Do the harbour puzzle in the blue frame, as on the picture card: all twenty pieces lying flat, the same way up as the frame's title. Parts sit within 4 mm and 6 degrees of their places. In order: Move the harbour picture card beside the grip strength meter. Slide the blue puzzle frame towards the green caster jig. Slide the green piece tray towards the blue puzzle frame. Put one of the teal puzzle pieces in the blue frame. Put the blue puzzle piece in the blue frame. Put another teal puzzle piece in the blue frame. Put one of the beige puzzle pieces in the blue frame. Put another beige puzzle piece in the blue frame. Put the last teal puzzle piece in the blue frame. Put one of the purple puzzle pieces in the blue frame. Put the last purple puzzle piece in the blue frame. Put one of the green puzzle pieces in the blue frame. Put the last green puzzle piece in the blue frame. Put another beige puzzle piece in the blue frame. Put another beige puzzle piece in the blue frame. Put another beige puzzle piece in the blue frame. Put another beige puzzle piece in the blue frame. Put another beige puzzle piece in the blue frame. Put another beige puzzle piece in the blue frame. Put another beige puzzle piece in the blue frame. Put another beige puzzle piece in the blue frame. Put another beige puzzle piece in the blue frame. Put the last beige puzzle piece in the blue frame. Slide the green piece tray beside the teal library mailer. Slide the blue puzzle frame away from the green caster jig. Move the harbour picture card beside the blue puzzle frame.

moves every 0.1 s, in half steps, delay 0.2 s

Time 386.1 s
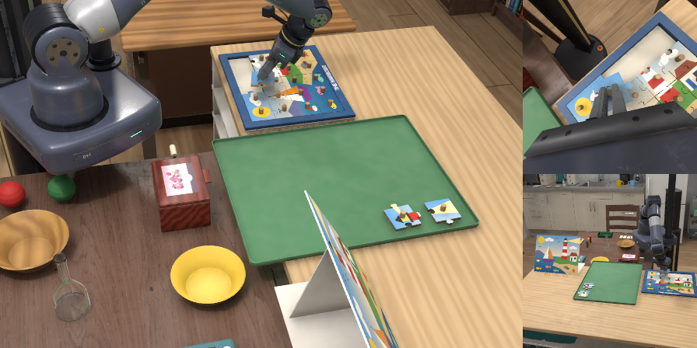C542 R506737611450586507515500599011e477632578

R486514508500488500500
R493508503
R496502502500498500500
hold
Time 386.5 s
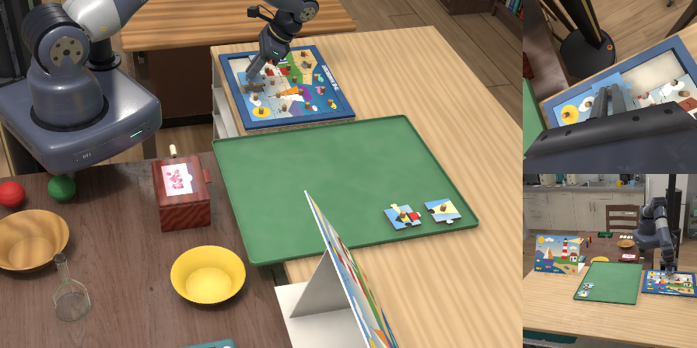C542 R500741616448586497494500600011e475635585

hold
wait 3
R501500497
hold
hold
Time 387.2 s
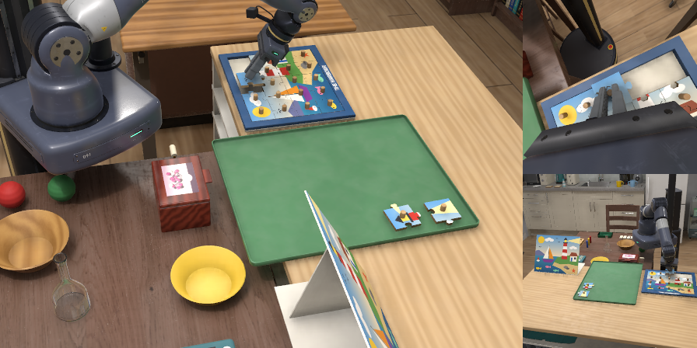C542 R499742616448586496493500600011e475636585

hold
R499510498
R501520497
R501520497
R499514498
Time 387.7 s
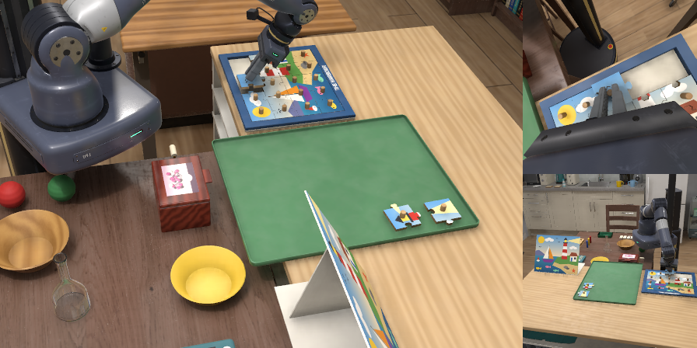C542 R500744616448586496493500600011e475637585

R499510498
R500508500
R498508501
R497508499
